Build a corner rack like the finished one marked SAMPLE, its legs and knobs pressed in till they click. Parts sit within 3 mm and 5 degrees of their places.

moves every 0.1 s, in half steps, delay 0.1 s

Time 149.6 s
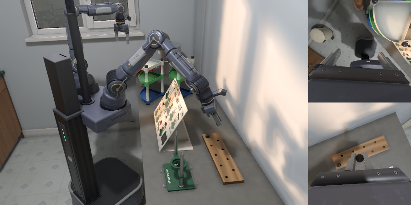C529 R576675512547588491483500402022e500583564 L437624696500600500572500431110e364564666

R476454600502486502500
R474458598500486500500
R472460604500486500500
R474464604500486500500e442466528
R474466606500484500500e446472530
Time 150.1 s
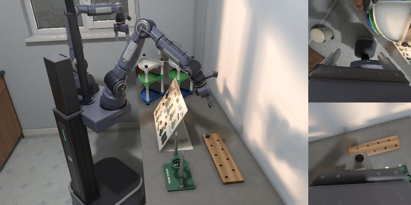C529 R570664538548588497495500400022e484571571 L437624696500600500572500431110e365564666

R472470608500484500500e448476530
R472472608500484500500e450482530
R472474608500484500500e454486534
R470476610502484500500e456490538
R470478608502484500500
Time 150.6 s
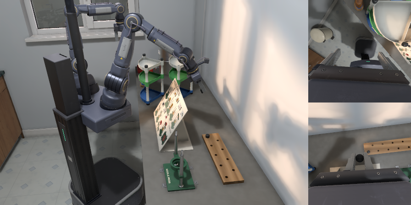C529 R563657566547588504509499400022e470565579 L437624696500600500572500431110e365564666

R470480606500484500500
R470482608500484500500
R470484608500484500500
R470486606500482500500
R470488606502482500500
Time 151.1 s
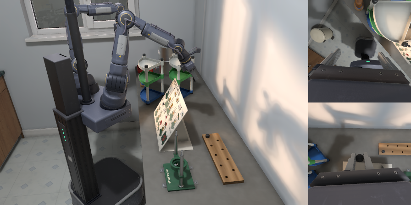C529 R556652595546588511523500403022e459564590 L437624696500600500572500431110e364564666

R470488606502484500500
R468490608500482500500
R470492606500482500500e478512542
R470494608502482500500e480514542
R470494608502482500500
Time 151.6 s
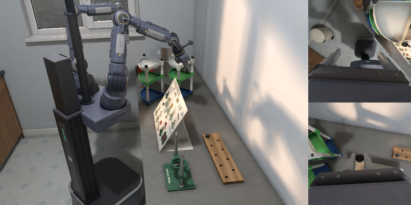C529 R548649623544588518538500408022e452565599 L437624696500600500572500431110e364564666

R470496608500480500500
R470496606500480500500
R472498602502480498500
R472498598502482498500
R478500576502486500500
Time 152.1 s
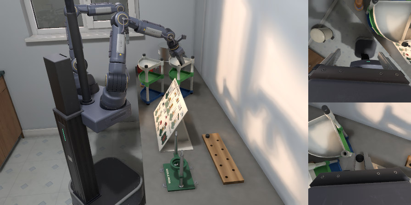C529 R541649652541588525554499416022e449570609 L437624696500600500572500431110e364564666

R486500554502488500500
R494498524e500508514
R496498506e498506510
R498498498
hold
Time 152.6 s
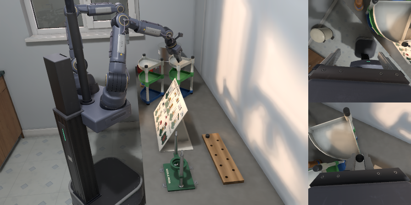C529 R538649665539587529561500420022e448572614 L437624696500600500572500431110e364564666

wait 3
R500498496
hold
R500500496
hold
hold
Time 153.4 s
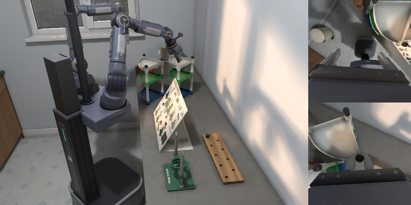C529 R538649664539587529560500420022e449572614 L437624696500600500572500431110e364564666

R500514496
R500528496
R500534496
R500528498
R498526498
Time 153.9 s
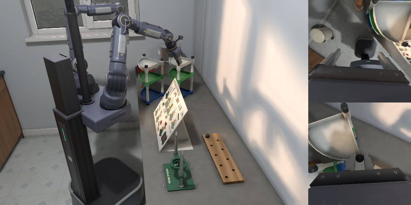C529 R538654664539587529560500420022e450573614 L437624696500600500572500431110e364564666

R498524498
R498526498
R498532498
R498538498
R498540498
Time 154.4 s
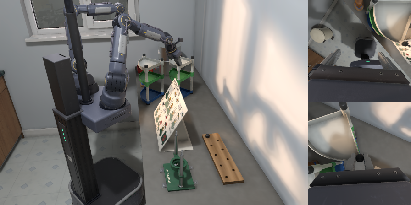C529 R538657664540586530560500420022e451573615 L436624696500600500572500431110e365564666

R498542498
R498538498
R498524498
R498508498
R500500498
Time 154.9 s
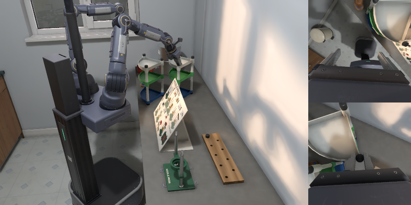C529 R538657664540586531560500420022e451573615 L436624696500600500572500431110e365564666

R498496498
R498494498
hold
hold
hold
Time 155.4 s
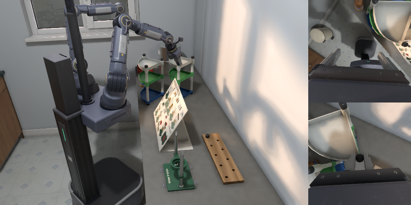C529 R538656664539587529560500420022e451573615 L437624696500600500572500431110e364564666

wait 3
R498496498
hold
hold
R498498500
hold
R498500498
R498502498
R498504498500500500518
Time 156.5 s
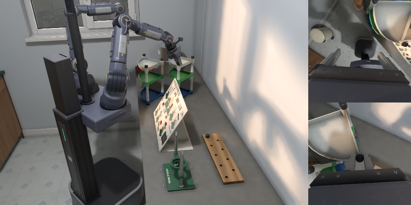C529 R538656664539587529560500420022e451573615 L437624696500600500572500431110e364564666

hold
hold
hold
hold
hold
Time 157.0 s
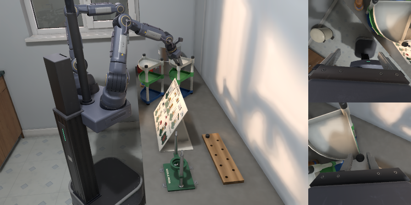C529 R538657664539587529560500420040e451573615 L437624696500600500572500431110e364564666

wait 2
R492470494
R488442488e476486482
R486432482502498500500e476480474
R490442474500494500506
R502464458500488500500
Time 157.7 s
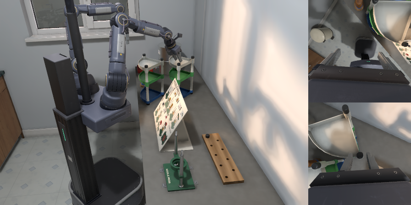C529 R536647662539587530561500421040e447571611 L437624696500600500572500431110e364564666

R512488442500484500500
R520508422500480500500
R526518406500476500500
R528528396500476500500
R530536396500478500500e552494426
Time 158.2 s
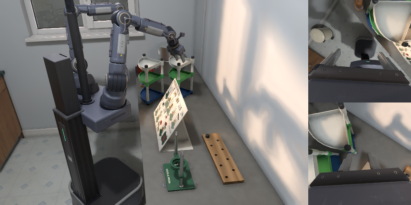C529 R540645646533587535573500431046e454564594 L437624696500600500572500431110e364563666

R528540402500480500500
R528544402498482500500
R528544404498482500500
R530548404500482500500
R530550406500482500500
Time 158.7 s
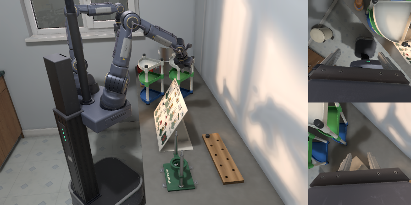C529 R548656620526588540584500446046e468564577 L437624696500600500572500431110e364564666

R528552406500484500500
R528554408500484500500e558526500
R528554408500484498500e562532504
R528556410500484498500
R528558410498484500500
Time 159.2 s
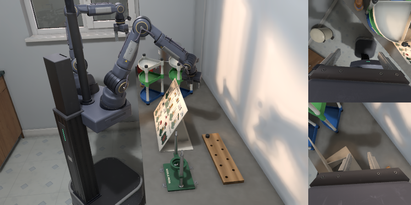C529 R556670595519587545591500459046e483570574 L437624696500600500572500431110e364564666

R528560410498484500500
R526562410500484500500
R526564412500484498500
R524564416500484498500
R524566416500482500500
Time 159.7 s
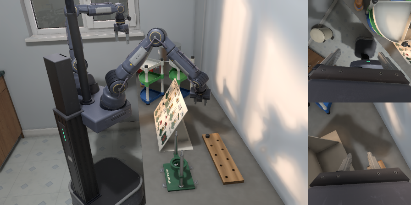C529 R564687572513587547596500474046e502585569 L437624696500600500572500431110e364564666

R524566418500482500500e560584466
R522568420500482498500e554588464
R518566428500482498500
R514554444500486500500
R508540460500490500500
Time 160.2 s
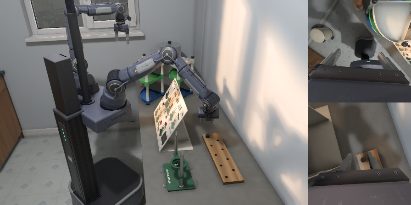C529 R570705551505587549600500490046e517607559 L437624696500600500572500431110e364564666

R504518480
hold
R498498500
hold
hold
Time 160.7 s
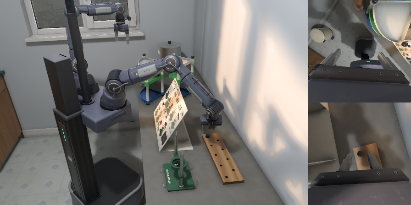C529 R571711546502587549600500495046e519614555 L437624696500600500572500431110e364564666

hold
R498496502
hold
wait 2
R496520506
R496544514
